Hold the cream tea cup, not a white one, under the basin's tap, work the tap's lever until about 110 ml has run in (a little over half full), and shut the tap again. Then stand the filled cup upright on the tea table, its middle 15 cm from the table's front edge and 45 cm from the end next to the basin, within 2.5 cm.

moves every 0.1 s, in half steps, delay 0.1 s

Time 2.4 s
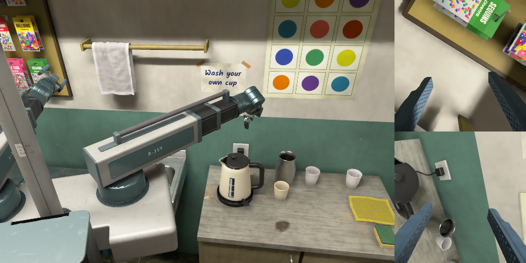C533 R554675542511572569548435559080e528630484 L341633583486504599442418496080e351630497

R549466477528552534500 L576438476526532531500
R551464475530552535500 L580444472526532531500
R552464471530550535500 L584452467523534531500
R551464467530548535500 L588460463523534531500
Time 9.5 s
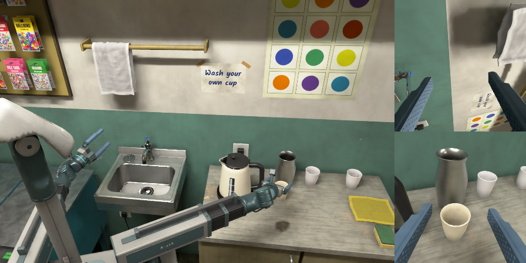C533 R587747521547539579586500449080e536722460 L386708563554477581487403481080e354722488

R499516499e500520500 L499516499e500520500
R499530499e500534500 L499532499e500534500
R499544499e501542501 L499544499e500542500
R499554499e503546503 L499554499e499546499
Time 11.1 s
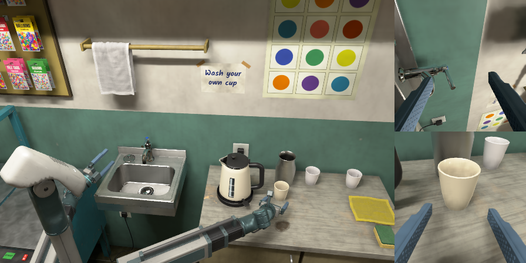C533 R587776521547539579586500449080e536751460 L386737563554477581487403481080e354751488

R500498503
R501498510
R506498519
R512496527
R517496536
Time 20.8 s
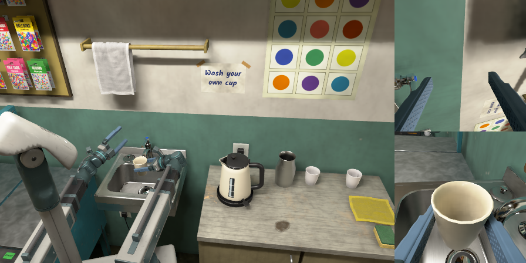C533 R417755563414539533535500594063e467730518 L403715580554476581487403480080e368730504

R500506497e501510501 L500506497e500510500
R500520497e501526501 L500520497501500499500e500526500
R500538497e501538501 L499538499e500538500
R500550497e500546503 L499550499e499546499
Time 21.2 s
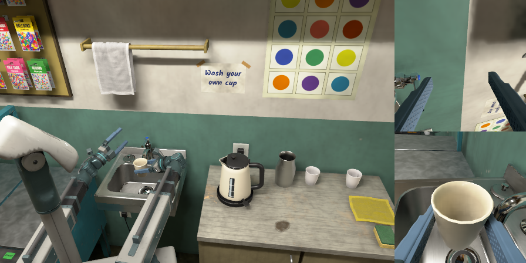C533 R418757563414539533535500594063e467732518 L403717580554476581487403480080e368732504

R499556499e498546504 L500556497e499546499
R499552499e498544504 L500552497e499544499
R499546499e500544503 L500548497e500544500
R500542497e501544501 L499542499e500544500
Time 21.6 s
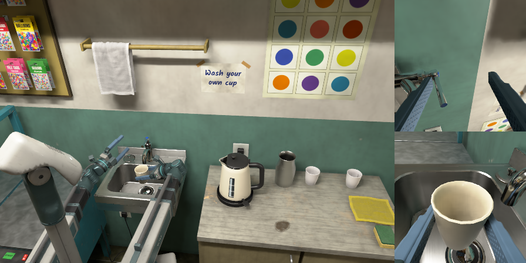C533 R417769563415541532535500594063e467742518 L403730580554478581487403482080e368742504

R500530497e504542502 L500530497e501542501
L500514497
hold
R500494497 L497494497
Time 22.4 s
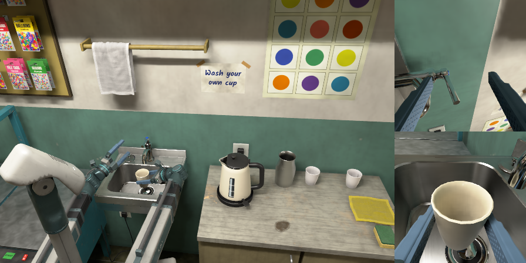C533 R418775563414539532535500594063e467750518 L402735580554476581487403480080e368750505

R501496510 L511498503501500501460
R502496514 L517498506
R503496521500498500500 L524498508
R503496527 L531498510
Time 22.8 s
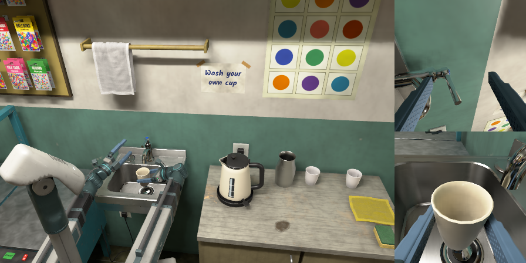C533 R418775566414539532535500594063e467750520 L406735582554476581487403480080e370750506

R503496530 L535496511
R503496527 L538496512500500500460
R502496523 L536498510500500500460
R501496518 L534498504500500500460
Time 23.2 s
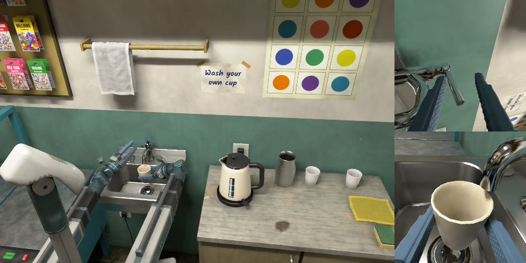C533 R419775572414539532534500594063e468750527 L412735584554476581487403480042e376750509

R501496513 L528496498
R500496506 L522496494
R500496500 L519496494
L516496494
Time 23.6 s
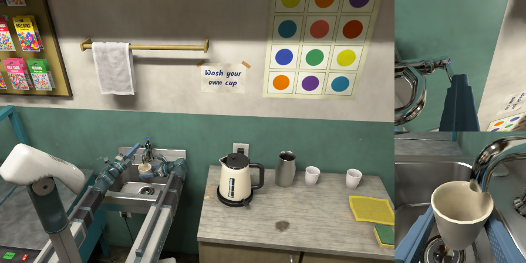C533 R419775575414539532534500594063e469750530 L419735585554476581487403480000e381750510

L514496495
L514496495
L514496495
hold
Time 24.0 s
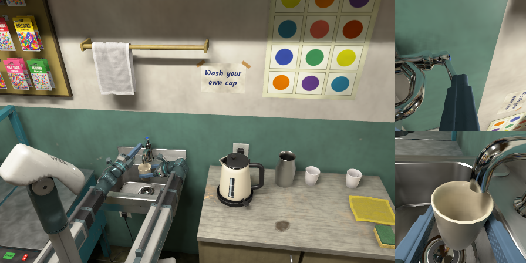C533 R419775575414539532534500594063e469750531 L422735584553476581487403480000e383750509

hold
hold
L526496498
L544496501
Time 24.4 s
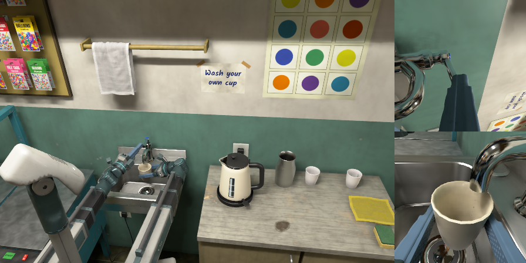C533 R419775575414539532534500594063e469750530 L422735584553476581487403480000e384750509

L551496505
L545496510
L532496508
L518496505
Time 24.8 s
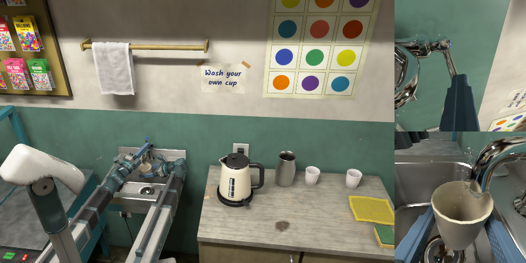C533 R419775575414539532534500594063e469750531 L430735585553476581487403480000e391750510

L510496502
hold
hold
hold
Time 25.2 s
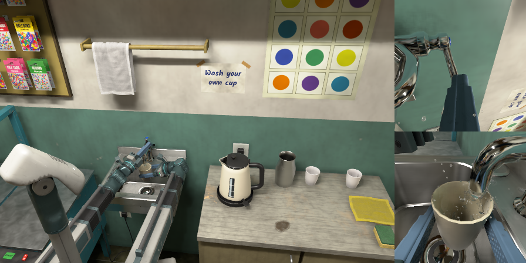C533 R419775575414539532534500594063e469750531 L432735586553476581487403480000e393750511

L501496499
L493498487
L488498475
L497496467
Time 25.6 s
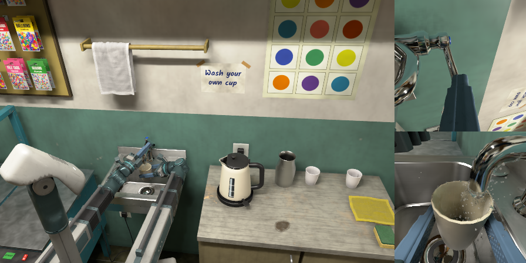C533 R419775575414539532534500594063e469750531 L432735584554477581487403480000e392750510

L513496467
L525496469
L529496473
L535498482
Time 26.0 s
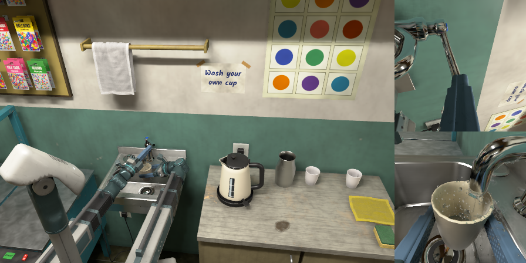C533 R419775575414539532534500594063e469750530 L435735578554476581487403480000e393750504

L536498492
L534496507
L526496520
L521496529
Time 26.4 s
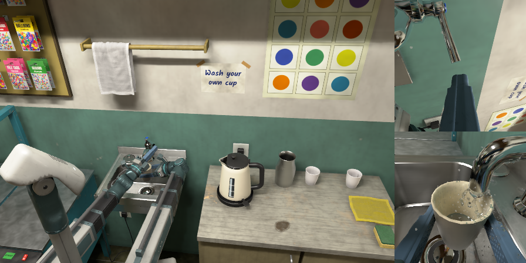C533 R419775575414539532534500594063e469750531 L442735578554476581487403480000e400750503

L518496532
L514496530
L510496523
L505496512
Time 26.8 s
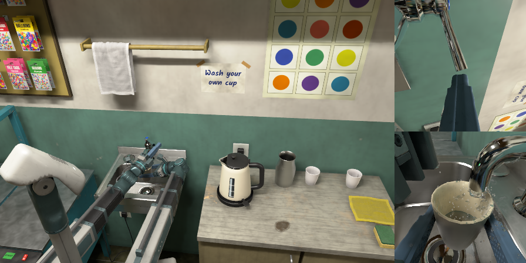C533 R419775575414539532534500594063e469750531 L446735585554476581487403480000e404750511

hold
hold
hold
hold
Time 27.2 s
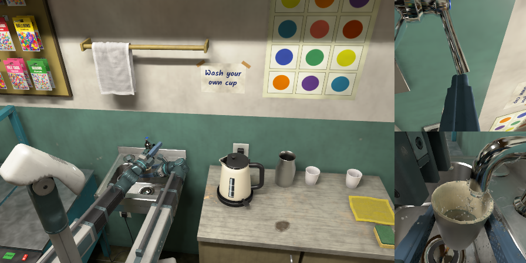C533 R419775575414539532534500594063e469750530 L447735586554476581487403480000e404750512

hold
hold
hold
hold
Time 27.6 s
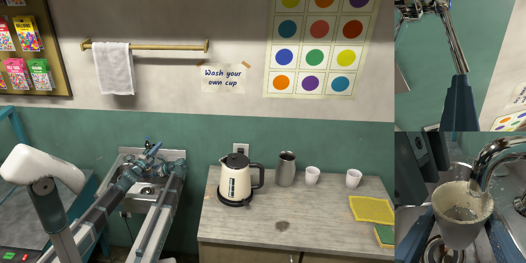C533 R419775575414539532534500594063e469750531 L447735586554476581487403480000e404750512

hold
hold
hold
hold
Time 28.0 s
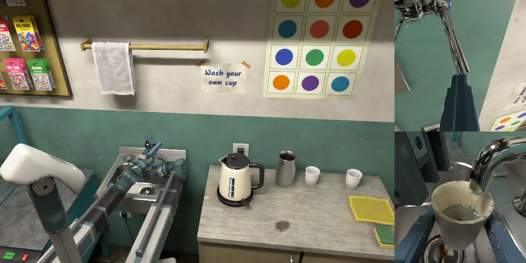C533 R419775575414539532534500594063e469750531 L447735586554476581487403480000e404750512

hold
hold
hold
hold
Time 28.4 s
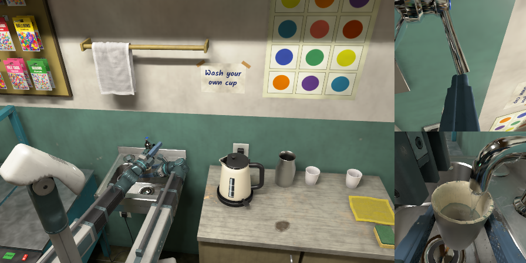C533 R419775575414539532534500594063e469750530 L447735586554476581487403480000e404750512

hold
hold
hold
hold
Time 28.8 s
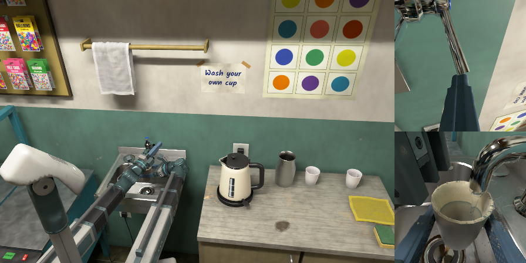C533 R419775575414539532534500594063e469750530 L447735586554476581487403480000e404750512

hold
hold
hold
L497496497
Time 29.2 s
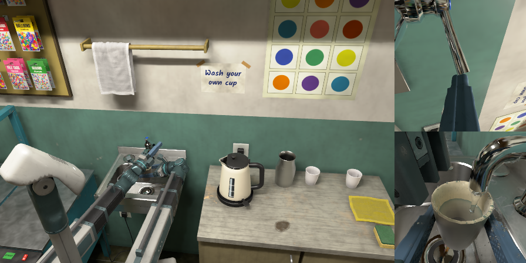C533 R419775575414539532534500594063e469750530 L447735586554476581487403480000e404750512

L483496494
L466496490
L450496481
L439496478
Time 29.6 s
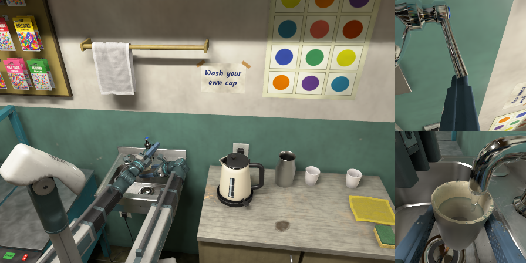C533 R419775575414539532534500594063e469750530 L443735585554476581487403480000e402750511

L431496481
L437496490
R499496499 L450496499
L466496504
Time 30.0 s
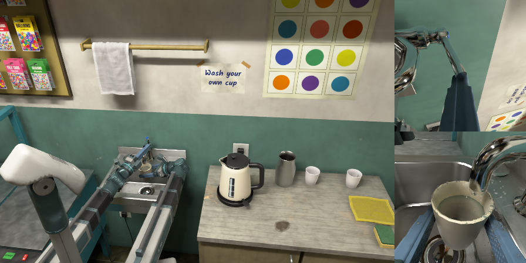C533 R419775575414539532534500594063e469750531 L431735581554476581487403480000e391750507

L481496503
hold
hold
hold
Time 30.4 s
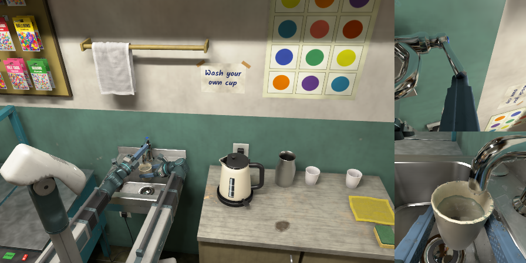C533 R419775575414539532534500594063e469750531 L429735581555476580487403480000e389750507

hold
hold
hold
hold
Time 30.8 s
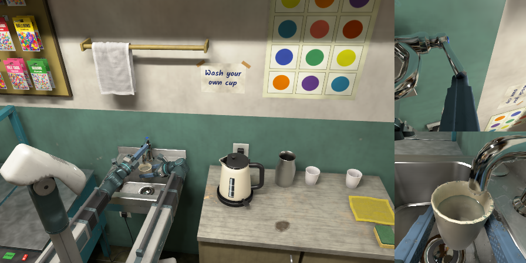C533 R419775575414539532534500594063e469750531 L429735581555476580487403480000e389750507

R499496496 L496496496
R500496492 L503496486
R499496484 L498496474
R498496480 L490496466
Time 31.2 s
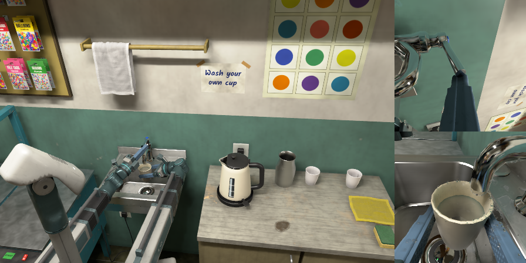C533 R419775575414539532534500594063e469750530 L429735581554476581487403480000e389750506

R495496474 L480496464
R494496470 L478498464
R494496467 L476498468
R494496467 L473496471
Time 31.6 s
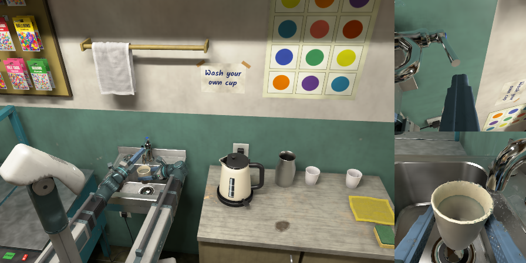C533 R418775569414539532535500594063e468750525 L425735573554477581488403480000e386750499

R496496471 L469496472
R495496477 L469496472
R496496484 L474496475
R498496489 L480498478
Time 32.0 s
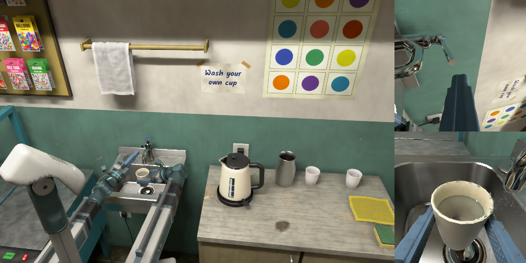C533 R418775564414539532535500594063e467750520 L419735567554476581487403480000e381750493

L488498487
hold
hold
hold
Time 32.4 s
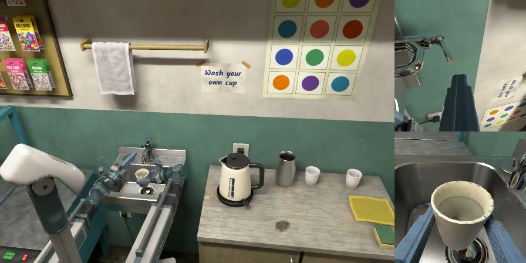C533 R417775563414539532534500594063e467750518 L417735565554477581487403480000e379750490

hold
hold
hold
hold
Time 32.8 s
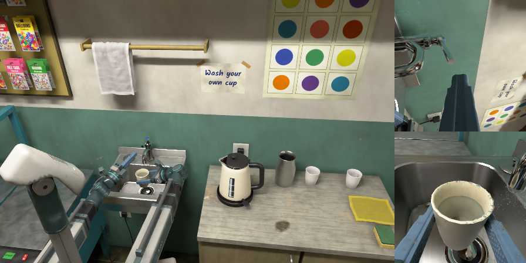C533 R417775563414539532534500594063e467750518 L417735565554477581487403480000e379750490

R499492499 L500492497
R499480499e499484499 L500480497e500484500
R499464499e499468499 L497464497e500468500
R500448497e501458499 L497450497e500458500
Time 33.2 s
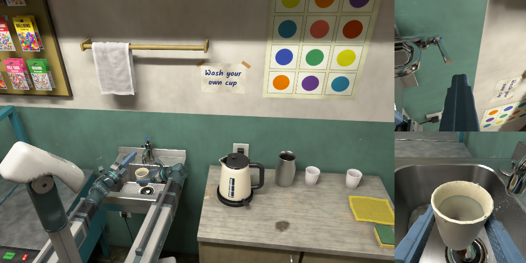C533 R417772563414539532534500594063e467748519 L417733565554477581487403480000e379748490

R500440497e503454497 L500440497e501454501
R500438497e503454497 L500440497e501454501
R499442499e501456499 L500442497e501456501
R499446499e499456499 L499446499e500456500
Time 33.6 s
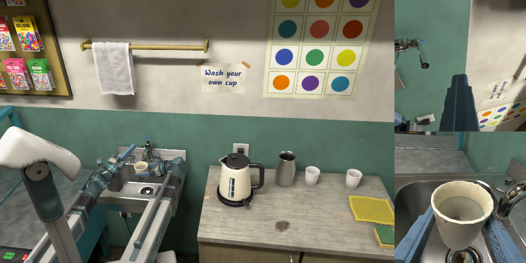C533 R417761563413538532534500594063e467739518 L417722565553475581487403479000e379739490

R500456497e497456500 L499458499e499456499
R500472497e497468500 L497474497e499468499
hold
L500498497
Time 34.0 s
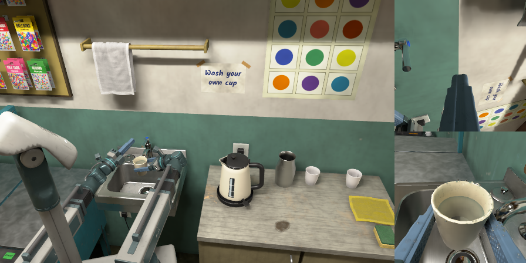C533 R417754563414539532534500594063e467729519 L417715565554477581487403480000e379729490

hold
hold
R500496497 L499496499500500500540
R506496492500502500500 L499498499500500500540
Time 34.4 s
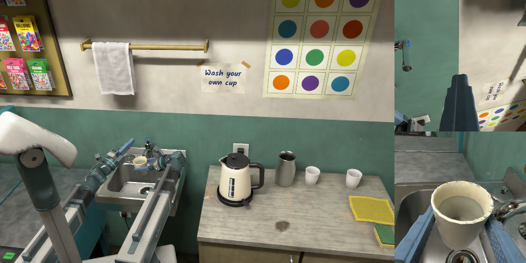C533 R417755563414539532534500594063e467730519 L417715565554477581487403480000e379730490

R516496488501504501500 L500498497500500500540
R529496479501506501500 L499496496501500499540
R541496473500508500500 L499496496501500499540
R552496465500510500500 L500498497500500500540
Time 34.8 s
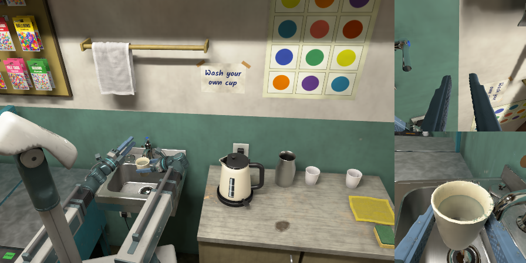C533 R421754561414539534537500593063e469730515 L417715565554477581487403480025e379730490

R565498459500512500500 L500498497500500500540
R577498451500512500500 L499496499500500500526
R586498446500514500500
R592498446500516500500
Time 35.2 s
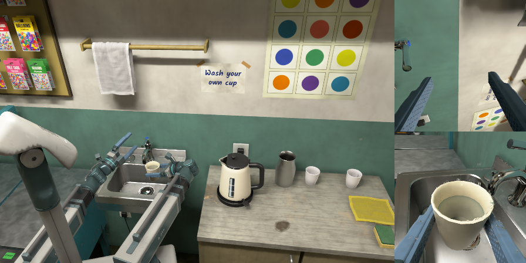C533 R437754551418539542546500589063e478730504 L417715565554477581487403480080e379730490

R592498443500516500500
R592498443500516500500
R592498443500516500500
R593498445501516499500
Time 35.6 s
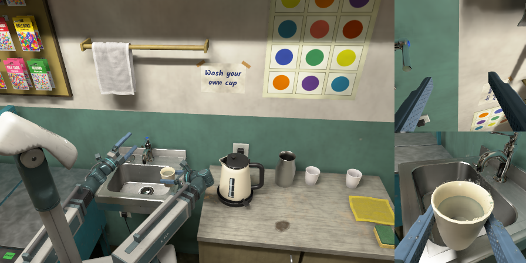C533 R457754540424539552556500583063e490730488 L417715565554477581487403480080e379730490

R594498443501518499500
R593498442500520500500
R593498442500520500500
R594498443500522500500
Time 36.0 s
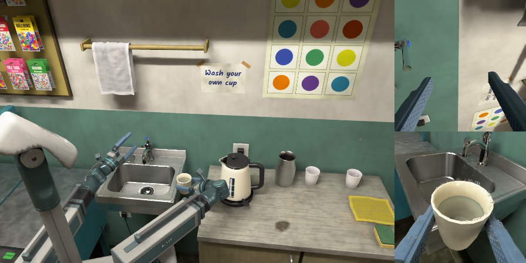C533 R477754528432539562567500574063e501730473 L417715565554477581487403480080e379730490

R596498445500526500500
R597498446500528500500
R599498448500530500500
R603498452500532500500
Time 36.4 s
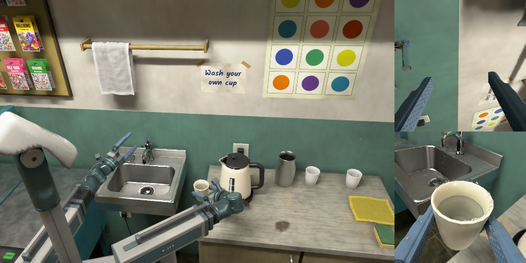C533 R498754516445539574580500560063e510730459 L417715565554477581487403480080e379730490

R604498456500536500500
R605498464500538500500
R603498468500538500500
R602498475500538500500 L499498499
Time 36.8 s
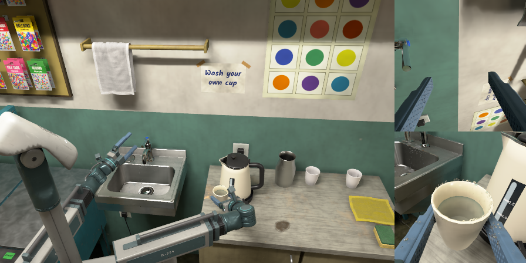C533 R517754509463539584591500540063e518730446 L417715565554477581487403480080e379730490

R600498479500538500500
R598498483500538500500
R597498487500538500500
R597498490500538500500
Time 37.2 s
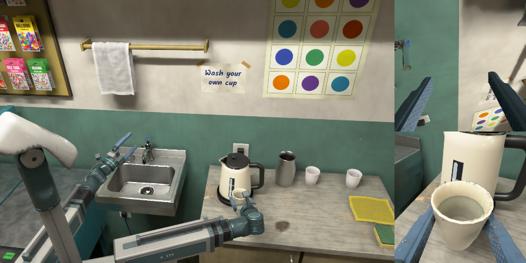C533 R539754504487539591599500514063e523730440 L417715565554477581487403480080e379730490

R595498491500538500500
R597496493501538499500
R595496494501538499500
R594498496500538500500
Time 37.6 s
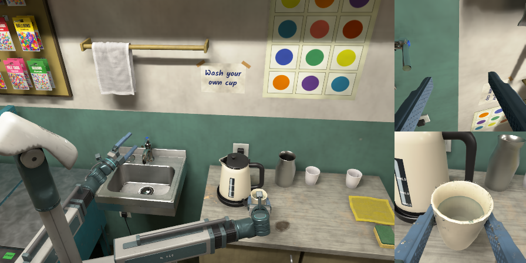C533 R563754503516539591599500483063e528730439 L418715565554477581487403480080e379730490

R593498498500538500500
R593496498500538500500
R591496498500538500500
R591496498500538500500
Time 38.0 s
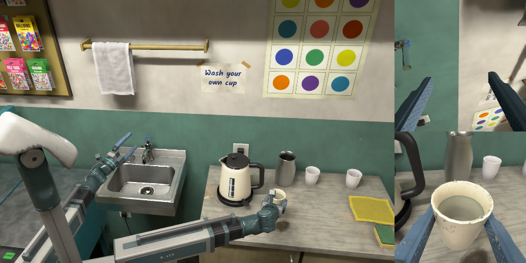C533 R583755502540539583590501456063e534730442 L418715565554477581487403480080e379730490

R588496498500536500500
R581496496500532500500
R571496495499530499500
R558496495499524499500
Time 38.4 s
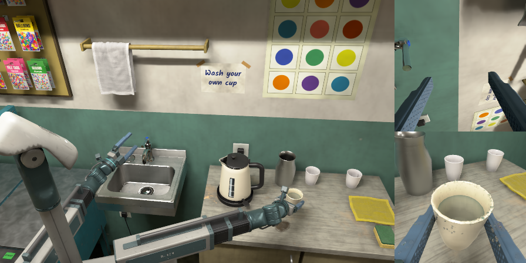C533 R602755502559540570576501435063e540730448 L418715565554477581487403480080e379730490

R545496496500518500500
R534494496501514499500
R521494497501510499500
R509496498
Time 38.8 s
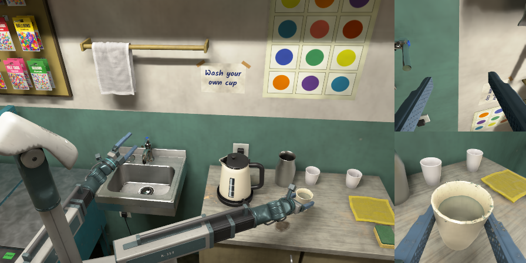C533 R611755502568539562568500426063e545730453 L418715565554477581487403480080e379730490

R501496499500502500500
hold
R499496499
hold
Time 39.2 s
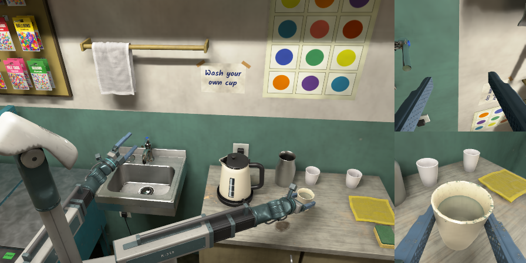C533 R612755501569539561566500425063e546730454 L417715565554477581487403480080e379730490

hold
hold
L496498498
hold
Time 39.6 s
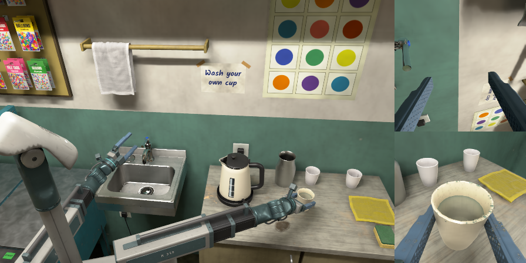C533 R612755501569539561566500425063e546730454 L417715565554477581487403480080e379730490

hold
hold
R499500499 L499502499
R499512499e500518500 L499514499e501518501
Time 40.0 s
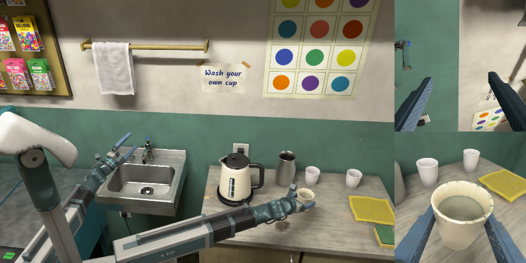C533 R612755501569539561566500425063e546730454 L417715565554477581487403480080e379730490

R499528499e500532500 L499530499e501532501
R496542498e500542500 L499544499e500542500
R496552498e501546501 L499554499e499546499
R499552499e503546500 L497554500e499546499
